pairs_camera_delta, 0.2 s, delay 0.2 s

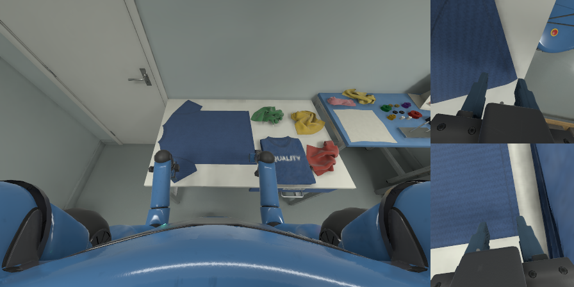R 245 89 914, 1 7 100, 100 1 -1, 44. L -242 187 858, 0 54 84, 5 84 -54, 44. Base. Head 0 57. Camera 1681, 0 -54 -84

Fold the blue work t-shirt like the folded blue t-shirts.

R: position x=+4 y=+7 z=+11 rotation rx=+1.2 ry=+0.0 rz=+0.0 | L: position x=+3 y=+6 z=+9 rotation rx=+0.4 ry=+1.9 rz=+3.0 | base forward=+0 left=+0 turn_left=+0.0 | head pan=+0.2 tilt=+0.0
